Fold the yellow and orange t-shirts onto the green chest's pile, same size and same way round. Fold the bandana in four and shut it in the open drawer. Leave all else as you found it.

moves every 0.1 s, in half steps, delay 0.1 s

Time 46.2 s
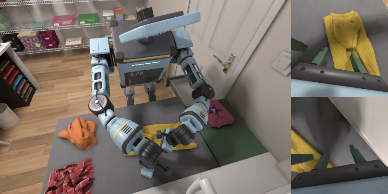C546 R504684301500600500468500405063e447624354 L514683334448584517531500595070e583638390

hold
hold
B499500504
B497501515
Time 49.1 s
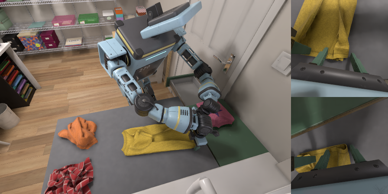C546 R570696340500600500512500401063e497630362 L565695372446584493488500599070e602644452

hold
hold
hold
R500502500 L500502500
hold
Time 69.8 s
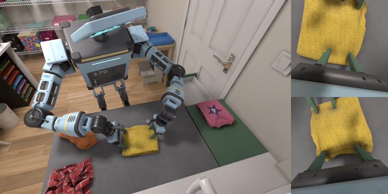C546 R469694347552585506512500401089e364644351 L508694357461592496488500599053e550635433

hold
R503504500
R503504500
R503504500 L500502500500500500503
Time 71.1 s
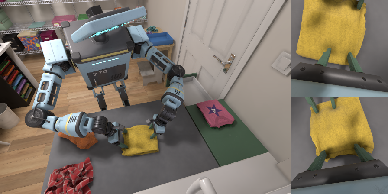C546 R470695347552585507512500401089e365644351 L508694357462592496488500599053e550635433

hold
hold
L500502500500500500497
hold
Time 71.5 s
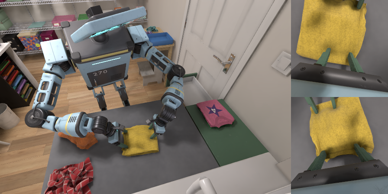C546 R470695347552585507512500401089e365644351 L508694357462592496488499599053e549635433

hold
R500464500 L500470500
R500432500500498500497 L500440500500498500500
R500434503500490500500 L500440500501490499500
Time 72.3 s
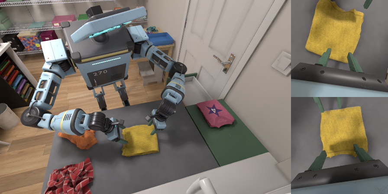C546 R469682348548586516529501404080e366638348 L507683357465594495471494596053e551630432

R493498496503468503497 L483498500511472494500e494488486
R491498494501470504500 L480498500513472493500
R489500492501470504496 L475496500513470493500
R487500490501468504500 L469498500511470494500
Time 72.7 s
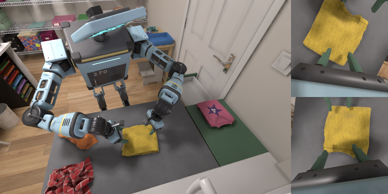C546 R467682346541587528551503414073e369636347 L503682357471596497451488586053e549628429

R486500489501468504497 L466498500511470494500
R484498487501468504500 L463498500511470494500
R483500486501468504496 L460498500511470494500
R483500483501470504500 L455500500511472494500
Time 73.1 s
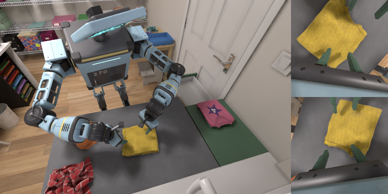C546 R464682343531587537570506428066e374635346 L495682357476597499432484572053e546628425

R482500482501470504497 L450500499511472494500
R480500477500468503500 L448498499514470494500
R479500476500468503497 L443498500514470494500
R477500475501468504500 L439500499511470494500e462494468
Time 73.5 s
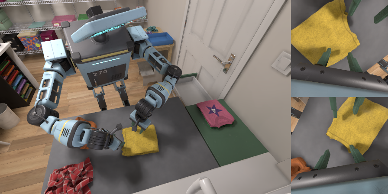C546 R460681339521588543583508444060e377633346 L485681356479598503419481556053e541627420

R476500473501470504496 L436500499510470493500
R474500472501470504500 L434498499511470494500
R473502470501468504497 L429498500511472494500
R473500468501468504500 L425500499511472494500
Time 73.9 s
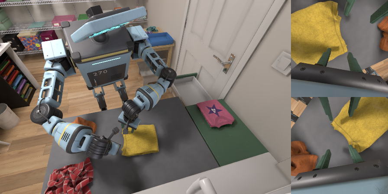C546 R455681334508587548593511465053e383630346 L471681356483598507408482535053e531627412

R473500465500470503496 L421500500511470494497
R472502463500468503500 L417500499511470494500
R472500466501470504500 L419500499511472494500e432496472
R482500479500482503500 L450500499507482496500e456492482
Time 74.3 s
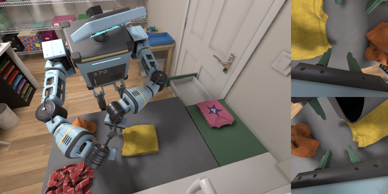C546 R449681326494587549598513488049e390627346 L454681356485598512402484513050e517627405

R496500493499494501500
R501500499 L500498500
L501500501
hold
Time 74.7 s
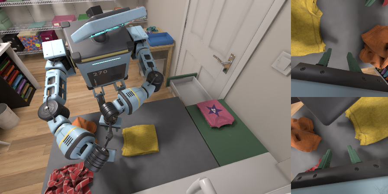C546 R448681324491587549599515493049e394626346 L450681356486598513401485507050e512626403

hold
hold
hold
B502504503
B506510509
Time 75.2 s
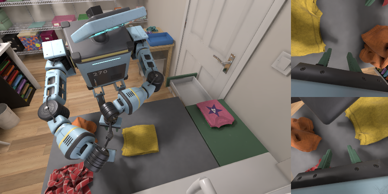C546 R448681324491587549599514493049e393626346 L450681356486598513401485507050e512626403

B510517515
B513524520
B516529524
B517532528
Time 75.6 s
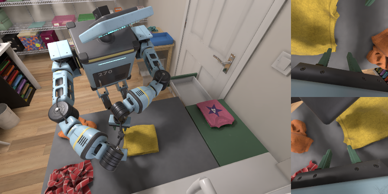C546 R464681325489587548599514497049e406626345 L465681357485598512401485503050e522626406

B518534530
B519534529
B518533528
B516530525
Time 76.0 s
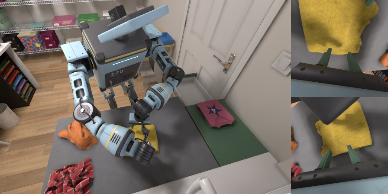C546 R497681329484587547599515507049e440626343 L494681361484598510401485493050e548626417

B514525521
B511519516
B507512511
B503505505
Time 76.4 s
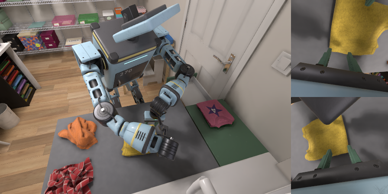C546 R513681333481587546598515512049e454626344 L509681364483598510402485488050e559626422

hold
hold
R501524501 L506526500 B500500500
R507550504 L516554501
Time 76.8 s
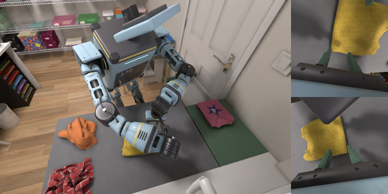C546 R514682333482587546598514512049e456626344 L509681364484598510402485488050e561626423

R507564504 L521566501
R507556501 L518558501
R501534501 L508536500
R500512500 L501514501
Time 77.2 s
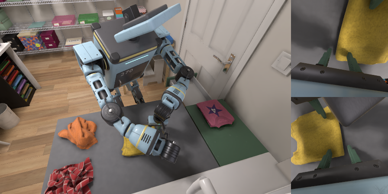C546 R515694334481587546598515512049e461631348 L514695365484598510402485488050e561633425

hold
hold
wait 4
R501502501 L500502500
R500504503 L500504500
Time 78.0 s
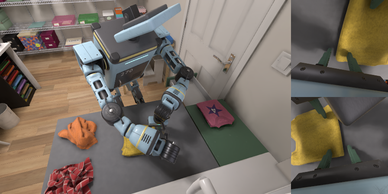C546 R515694334481587546598515512049e461631348 L514695365484598510402485488050e561634425

hold
R499504501 L500504500
R499504501 L500504500
R499504501
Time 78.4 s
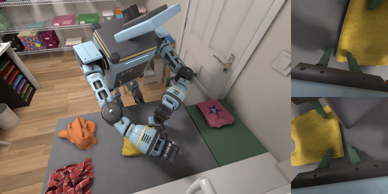C546 R515695334481587546598515512049e461631348 L514696365484598510402485488050e561634425

L500502500
R500502500500500500493 L500504500500500500493
hold
R501502501 L500502500
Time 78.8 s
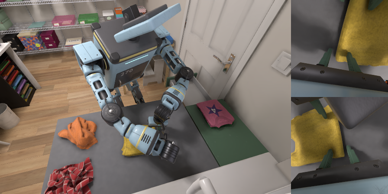C546 R515695334481587546598515512043e460632348 L513696365483598510402485488043e561634426

hold
R501504501500500500493 L501504501500500500493
hold
R500502500500500500493 L503504500501500499492
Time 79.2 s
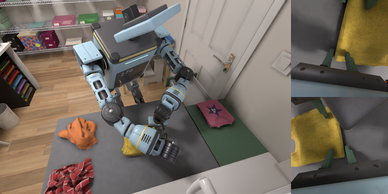C546 R515695334481587546598515512036e460632348 L513696365483598509402484488036e561634426

hold
R503502500501500499490 L504504499500500497490
R503504500501500499490 L504504501499500499490
hold
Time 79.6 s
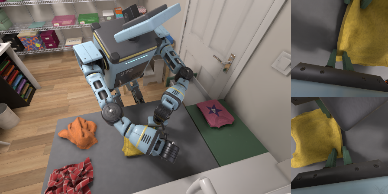C546 R515695334481587546598515512020e461632348 L513696365483598509402484488020e561634425

hold
R500504500499500499492 L503504500501500499493
hold
R500506500
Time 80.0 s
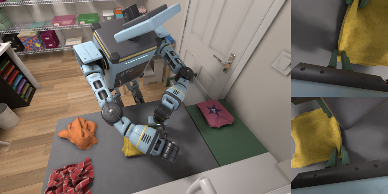C546 R515695335481587546598514513013e461632348 L513696365483598509402484488014e561634426

hold
R500506500500500500495 L503504500501500499493
L503504500501500499493
hold
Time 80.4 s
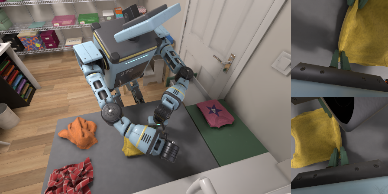C546 R515695335481587546598514513008e460632348 L513695365483598510402484488008e561634425

R500506497 L503506500
hold
L503504500
hold
hold
hold
hold
hold
hold
hold
hold
L503504500
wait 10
L501506499
hold
hold
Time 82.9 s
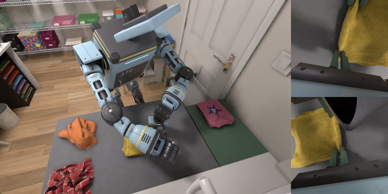C546 R515695335481587546598514513008e460632348 L513695365483598510402484488008e561634425

L503504500
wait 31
R499484499500500494500 L500484500500500494500
R494462497501500490500 L497464500500500489500
R490450496500502489500 L493452499501500487500
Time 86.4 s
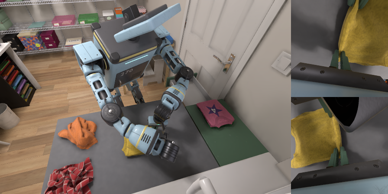C546 R515694335482587546598513513007e459631347 L513694365484598510402486488007e561633425

R490450499501500490500 L490450499501500490500
R487450499501500493500 L487450499501500493500
R484452499500500494500 L484450499501500493500
R482452499500500494500 L482450499
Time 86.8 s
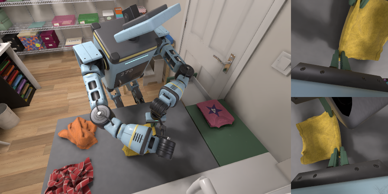C546 R512682334489588546599506513007e447627341 L511682364492599511401494487007e558625421

R480454497501500496500 L480454500501500496500
R480454497501500496500 L479454499501500496500e484470487
R480454500 L480454500501500496500e484466487
R480452500500500497500e473474487 L480454500500500497500
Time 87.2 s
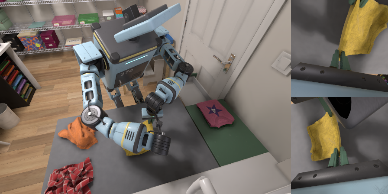C546 R509673334492588547599502513007e442625338 L507673364496599511401497487007e556621419

R482452499501500496500e473466487 L482452499500500497500
R484452499e479468490 L484452499500500497500
R486450497e482464493 L486450497
R486452497e483464494 L487452499
